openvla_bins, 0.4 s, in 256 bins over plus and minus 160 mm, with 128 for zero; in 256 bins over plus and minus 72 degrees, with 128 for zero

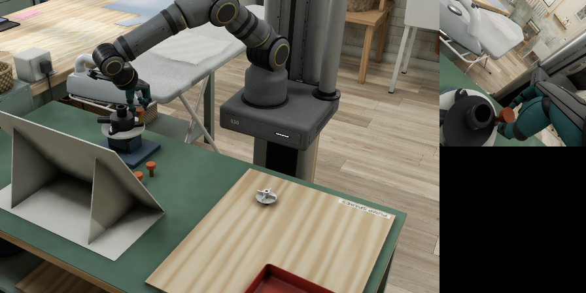R -224 -103 1425, -1 85 53, 57 -43 70, 17, tips 12 18 104, 12 60 106, 5 36 62. Base. Camera 811, 1 -85 -53

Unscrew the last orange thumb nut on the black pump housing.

128 128 128 128 128 128 29 129 132 128 128 123 128 128 128 128 128 128 128
